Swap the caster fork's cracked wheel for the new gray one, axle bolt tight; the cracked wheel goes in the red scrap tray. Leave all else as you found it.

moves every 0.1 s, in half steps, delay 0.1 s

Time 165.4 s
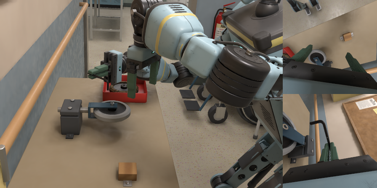C525 R464600489437500422500400500006e551630580 L507594452500600500450500413110e551555391

B509505500
B509505499
B509505499
B509506499
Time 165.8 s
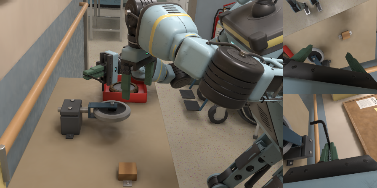C525 R460600487437500422500400501006e548629577 L503594450500600500450500413110e547555389

B509506500
B509505500
B509505500
B508505499
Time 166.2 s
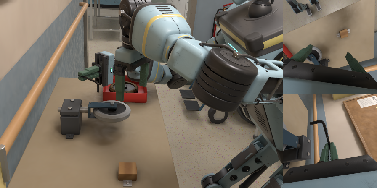C525 R456600484437500422500400500006e544629575 L500594447500600500450500413110e543555386

B507504499
B506503500
B505503500
B505503500
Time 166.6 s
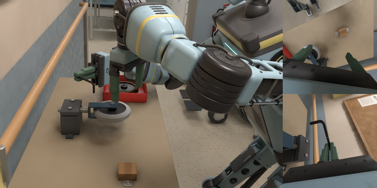C525 R453600483437500422500400500006e541629573 L497594446500600500450500413110e540555384

B504503500
B503502500
hold
hold
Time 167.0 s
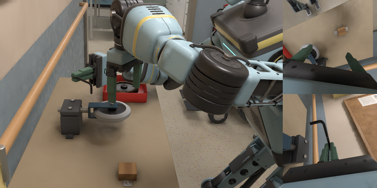C525 R452600481437500422500400500006e540629572 L495594445500600500450500413110e539555383

hold
B501500500
hold
B502501500
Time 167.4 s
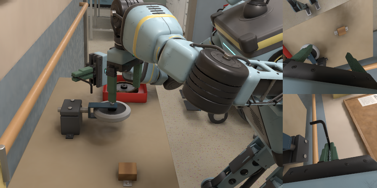C525 R452600482437500422500400501006e540629572 L495594445500600500450500413110e538555383

B502502499
B503502499
B503502500
B503502500
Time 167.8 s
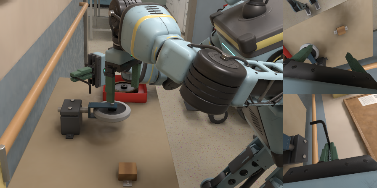C525 R451600481437500422500400500006e539629571 L494594444500600500450500414110e537555382

B503502500
B504502500
B504502500
B504503500
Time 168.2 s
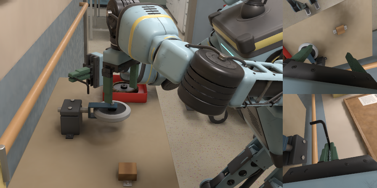C525 R449600480437500422500400501006e537629570 L493594443500600500450500413110e536555381

B505503500
B505503500
B505503499
B504503499
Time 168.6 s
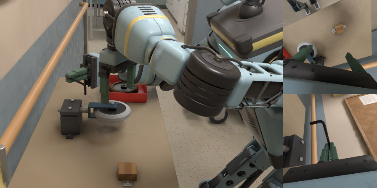C525 R447600479437500422500400500006e535629569 L491594442500600500450500414110e534555380

B504502500
B505502500
B505503500
B504503500
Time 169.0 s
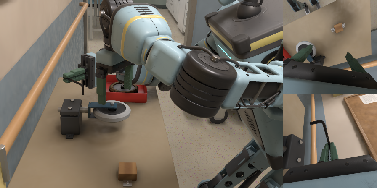C525 R446600478437499423500400501006e534629568 L489593441500600500450500414110e532555379

B504502500
B504502499
B504502499
B503502500
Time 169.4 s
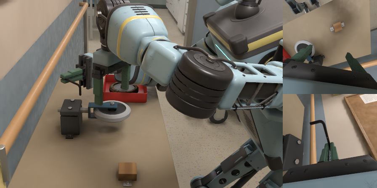C525 R444600477437499423500400501006e532629567 L487594440500600500450500414110e530555378

B503502500
hold
B502501500
hold
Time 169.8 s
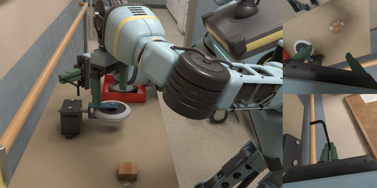C525 R443600476437500423500400500006e531629566 L486594439500600500450500414110e529555377

B501501500
hold
hold
hold
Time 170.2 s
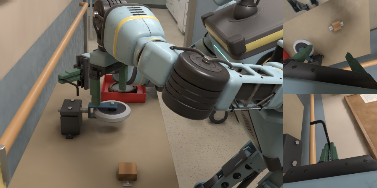C525 R442600476437500423500400500006e531629566 L486594439500600500450500414110e528555377

hold
Re494490511
Re486476529
Re481466538
Re480464536
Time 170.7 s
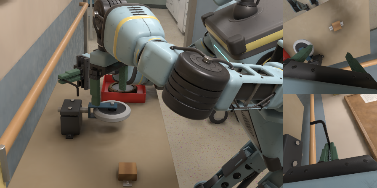C525 R442600476437500423500400501006e529627568 L486594439500600500450500414110e528555377

Re481464533
Re482466529
Re484468526
hold
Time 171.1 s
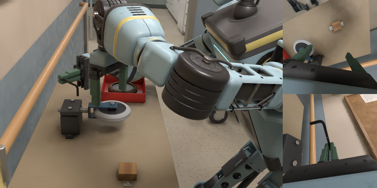C525 R442600476437499423500400501006e525620575 L486594439500600500450500414110e528555377

hold
hold
R499500507506500500500
R496500517513500499500
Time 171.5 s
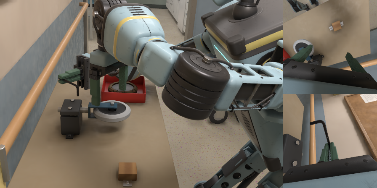C525 R443600476437500423500400501006e524618577 L486594439500600500450500414110e528555377

R495500526519500499500
R496504532527498498500e484434545
R495504541533496495500e480414551
R493504548537496496500e483408550
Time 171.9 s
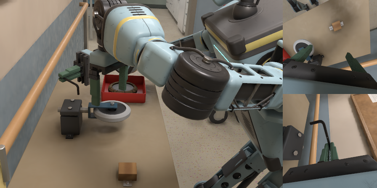C525 R442600481437511423499401487006e522609584 L486594439500600500450500414110e528555377

R494506550539496495500
R494504550539494495500
R496506549539492495500
R497506551539492495500
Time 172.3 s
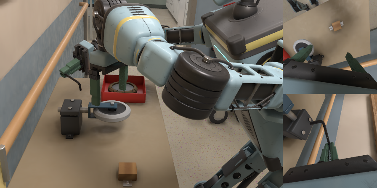C525 R441602491441534427497409460006e519591593 L486594439500600500450500414110e528555377

R496506549536490494500
R494508550536488492500
R496508549536488492500
R496508549538488493500
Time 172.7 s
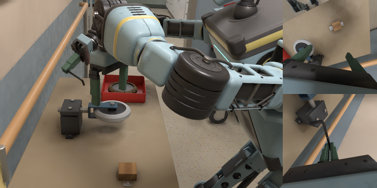C525 R440603502448556435498423436006e519580596 L486594439500600500450500414110e528555377

R497514546537486491500
R499522539535484490500
R499532535533484491500
R500536532535484490500
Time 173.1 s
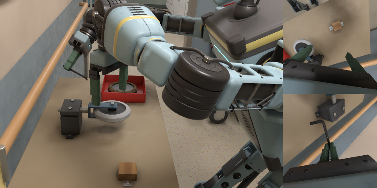C525 R439606512458574448502443418006e517574594 L486594439500600500450500414110e528555377

R500542528535482490500
R501546523532482489500
R501546523532482487500
R502546525532482487500
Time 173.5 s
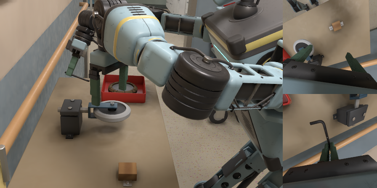C525 R440615518470588463510464407006e514573589 L486594439500600500450500414110e528555377

R502546525531480485500
R502546525530480484500
R503546523530480484500
R503548523528478484500
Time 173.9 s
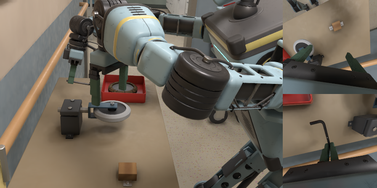C525 R440625523485597481522484404006e510572580 L486594439500600500450500414110e528555377

R503552523526480483500
R502556521522484485500
R501558513513490490500
R500554504
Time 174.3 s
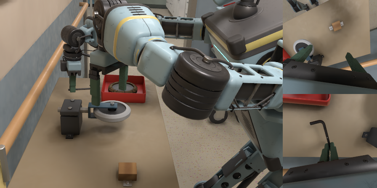C525 R441636528498600498535498406006e507575569 L486594439500600500450500414110e528555377

R500542500
R500528500
R500514500
hold
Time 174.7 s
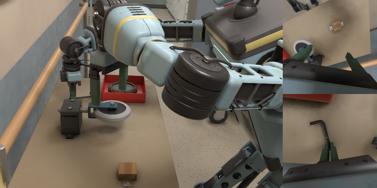C525 R441646528500600500536500407006e507580567 L486594439500600500450500414110e528555377

hold
R500502500
hold
R500502500
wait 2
R500502500500500500540
R500502500500500500540
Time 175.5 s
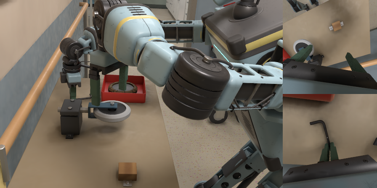C525 R441646528500600500536500407006e507580567 L486594439500600500450500414110e528555377

R499502498500500500536
hold
hold
hold
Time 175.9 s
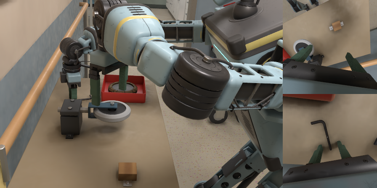C525 R440646529500600500536500407049e507580567 L486594439500600500450500414110e528555377

R501494497
R501480497
R500458500
R503438501
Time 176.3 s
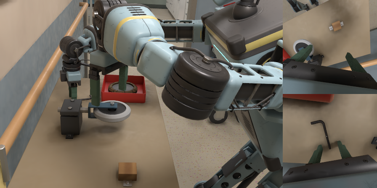C525 R441644528500600500536500407050e507579567 L486594439500600500450500414110e528555377

R512422497
R526410494
R543408489e511444537
R557416486e514450540
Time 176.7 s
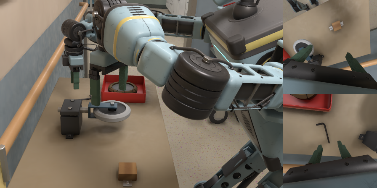C525 R444626527500600500536500407050e508571571 L486594439500600500450500414110e528555377

R560426484
R557436486
R545448488
R533464491
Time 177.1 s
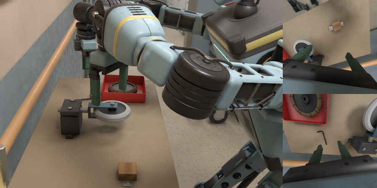C525 R456611524499600500536500407050e511562579 L486594439500600500450500414110e529555377

R519480494
R508492499
hold
hold
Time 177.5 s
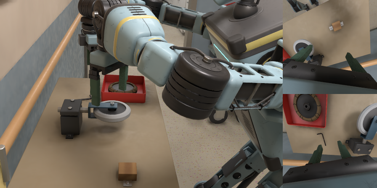C525 R460607523500600500536500407050e512560581 L486594439500600500450500414110e529555377

R499500498
hold
hold
hold
hold
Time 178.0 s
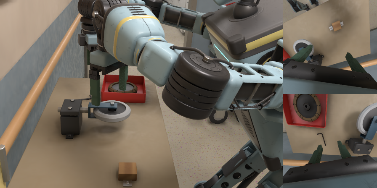C525 R460607523500600500536500407050e511560581 L486594439500600500450500414110e529555377

hold
hold
hold
hold
